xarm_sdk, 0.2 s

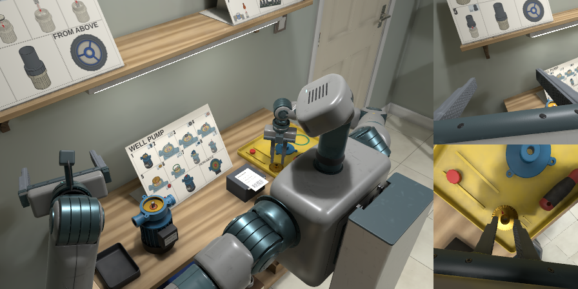R 494 -403 850, 0 0 -100, -82 -57 0, 33. L 411 479 1396, 92 -26 -28, -28 -96 -3, 128. Base. Camera -288 668 1939, 58 -54 -61, -68 -73 -1
right.set_servo_cartesian([494.0, -403.4, 849.9, 179.9, 0.1, -55.5])
right.set_gripper_position(217)
left.set_servo_cartesian([411.2, 479.0, 1396.2, -173.7, -73.4, -22.3])
left.set_gripper_position(850)
base.move(0.0, 0.0, 0.0)

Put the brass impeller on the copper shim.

right.set_servo_cartesian([494.8, -401.7, 850.2, 179.9, 0.1, -55.5])
left.set_servo_cartesian([411.1, 478.9, 1396.3, -173.6, -73.5, -22.5])
base.move(0.0, -0.1, 0.0)
